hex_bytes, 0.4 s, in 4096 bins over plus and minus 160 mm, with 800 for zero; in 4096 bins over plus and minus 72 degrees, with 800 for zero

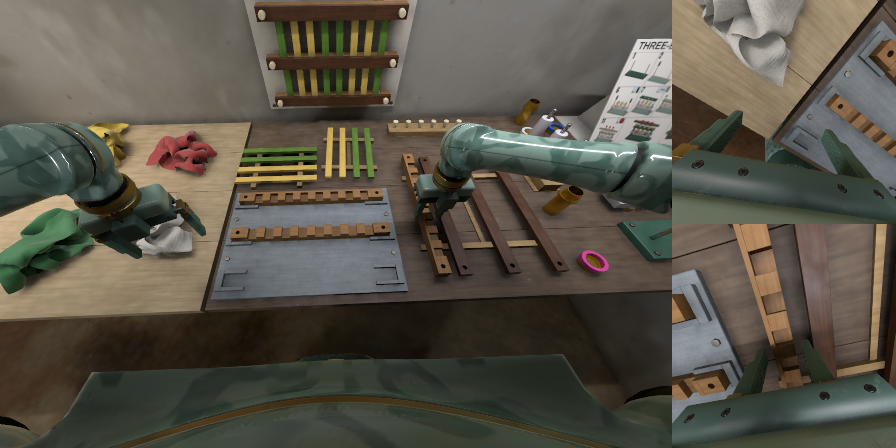R 239 473 337, 1 100 1, 100 -1 4, 47. L -333 393 214, 0 100 0, 91 0 42, 110. Base. Camera 521, 0 84 54, 100 0 0

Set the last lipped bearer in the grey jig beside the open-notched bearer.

8027FB8D18047FD800937800800800800800800000800800800
